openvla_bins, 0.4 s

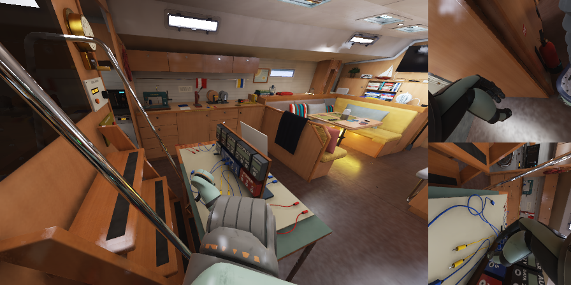R -11 207 749, 53 51 68, -53 -42 74, 13, tips 13 21 104, 13 57 105, 5 36 62. L -238 973 77, -3 88 47, 91 22 -36, 22, tips 12 -22 104, 18 -57 105, 4 -57 105. Base. Head -75 27. Camera 1511, 3 -88 -47

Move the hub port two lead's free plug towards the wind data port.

182 173 105 125 202 168 40 128 128 128 128 128 128 128 128 128 128 128 128 128 128 128 72 128 128 128 128 128 128 128 128 128 128 128 128 128 128
